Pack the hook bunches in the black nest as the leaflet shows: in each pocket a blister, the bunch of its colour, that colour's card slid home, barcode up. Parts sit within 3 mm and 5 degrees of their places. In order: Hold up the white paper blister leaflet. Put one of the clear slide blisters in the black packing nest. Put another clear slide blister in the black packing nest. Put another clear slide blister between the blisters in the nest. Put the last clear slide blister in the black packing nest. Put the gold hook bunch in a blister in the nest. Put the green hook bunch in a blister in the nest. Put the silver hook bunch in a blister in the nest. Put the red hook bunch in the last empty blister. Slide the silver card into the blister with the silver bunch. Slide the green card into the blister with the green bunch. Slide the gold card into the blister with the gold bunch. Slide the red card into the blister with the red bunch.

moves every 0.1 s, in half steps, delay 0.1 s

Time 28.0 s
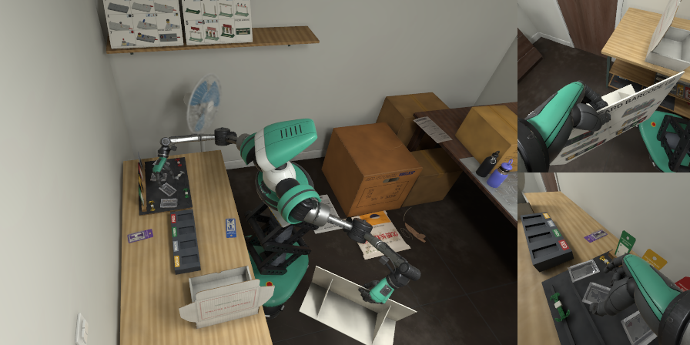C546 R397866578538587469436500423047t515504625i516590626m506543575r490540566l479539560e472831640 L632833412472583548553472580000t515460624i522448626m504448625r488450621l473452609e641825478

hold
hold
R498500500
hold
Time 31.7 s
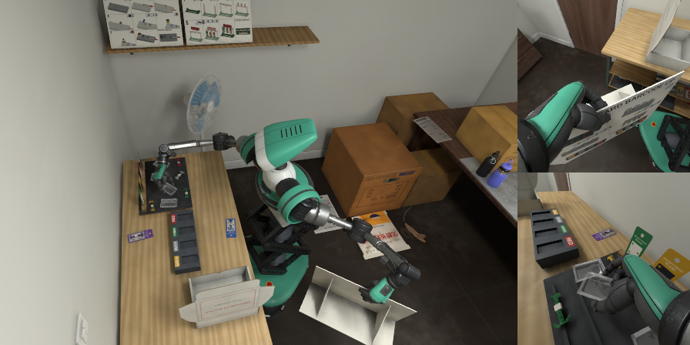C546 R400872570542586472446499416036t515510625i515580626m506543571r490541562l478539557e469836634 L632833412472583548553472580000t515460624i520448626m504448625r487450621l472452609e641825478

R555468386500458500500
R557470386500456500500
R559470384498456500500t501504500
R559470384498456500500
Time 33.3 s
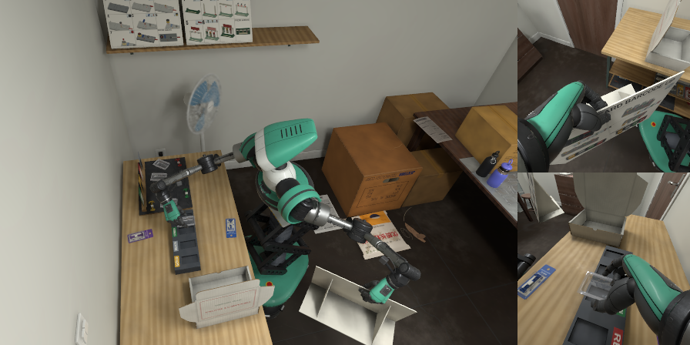C546 R435860507549587511522499402035t515511625i515579626m506543571r490541562l478539557e455838588 L632834412472583548553472580000t515460624i520448626m504448625r487450621l472452609e641825478

R500536498500498500500
R502568494
R502562494502498500500
R500536498
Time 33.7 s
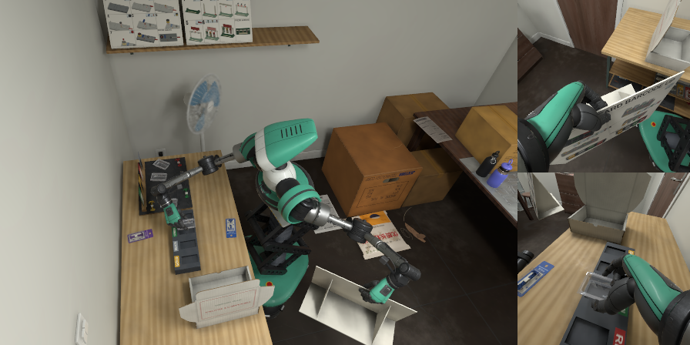C546 R435867507549586511523500403035t515511625i515579626m506543571r490541562l478539557e456840587 L632834412472583548553472580000t515460624i520448626m504448625r487450621l472452609e641825478

R500524500
R500516502
R498508500
R494504500
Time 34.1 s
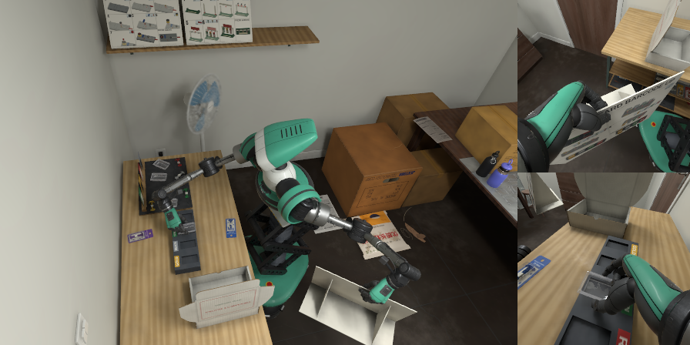C546 R435873507549587512523500403035t515511625i515579626m506543571r490541562l478539557e457842586 L632834412472583548553472580000t515460624i520448626m504448625r487450621l472452609e641825478

R492500500
R494500500
R498504500
R500506500
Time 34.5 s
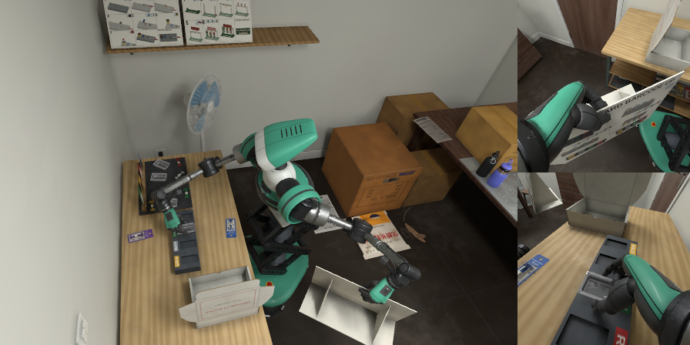C546 R434874506549587512523500403035t515511625i515579626m506543571r490541562l478539557e457841585 L632834412472583548553472580000t515460624i520448626m504448625r487450621l472452609e641825478

R502506500
Ri500498500
Rt500501500i500499500
R500500502t500499500i500501500 Lt504472486i499520491m500502499l499501500
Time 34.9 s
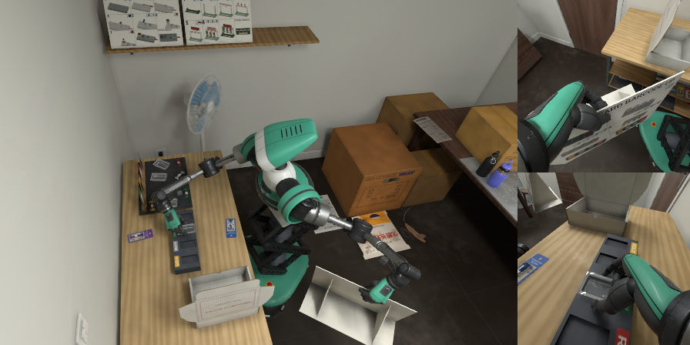C546 R434875506549587512523500403035t515511625i515579626m506543571r490541562l478539557e457842585 L632834412472583548553472580000t515460624i520448626m504448625r487450621l472452609e641825478

Rt500498500i500502500
Rt500498500i500502500
R500500500t500497500i500503500
Rt500494500i500507500m500500501r500500501 Li498519491m500503499l500501499
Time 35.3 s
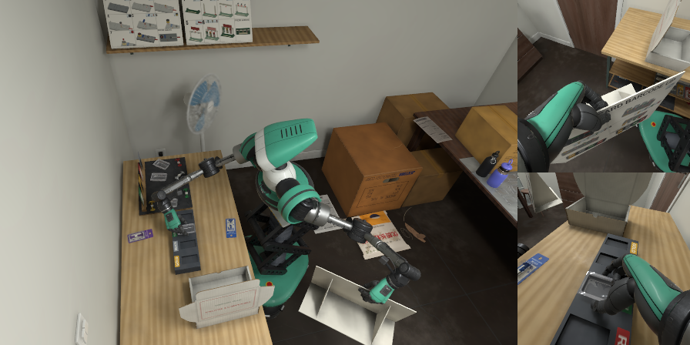C546 R434875506549587512523500403038t515509625i515581626m506543571r490541562l478539557e457842586 L632834412472583548553472580000t515460624i521447626m504447625r487450621l472452609e641825478

Rt500496500i500507500m500500502r500500502l500500502
Rt500498500i500507500m500500503
Ri500502500r500500502
Rl501500501
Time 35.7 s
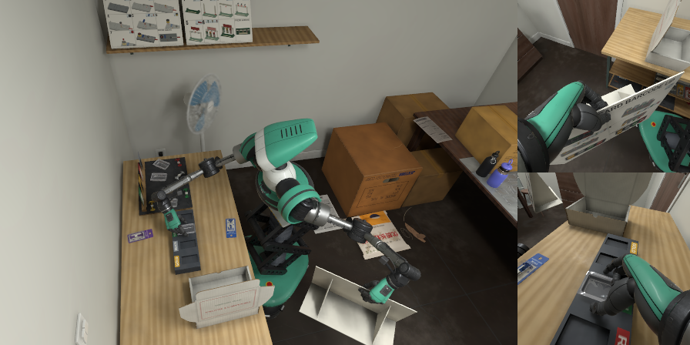C546 R434875506549587512523500403046t515505625i515588626m506543573r490541564l478539558e457842586 L632834412472583548553472580000t515460624i521447626m504448625r487450621l472452608e641825478

Rr500499501
hold
Rr500500501
hold
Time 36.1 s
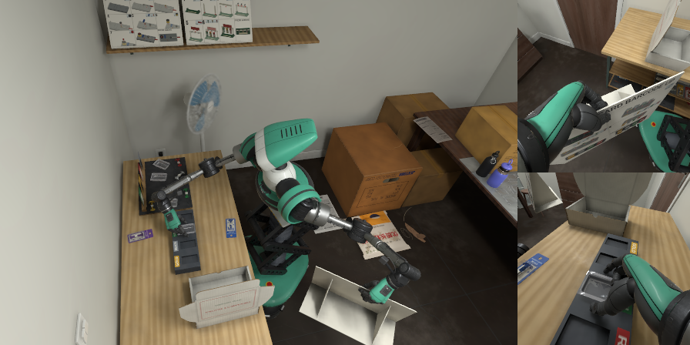C546 R434875506549587512523500403046t515505625i515589626m506543574r490540565l479539559e457842586 L632834412472583548553472580000t515460624i521447626m504448625r487450621l472452608e641825478

R500496500
R498478502
R494460508498502504500
R481460531498504510500
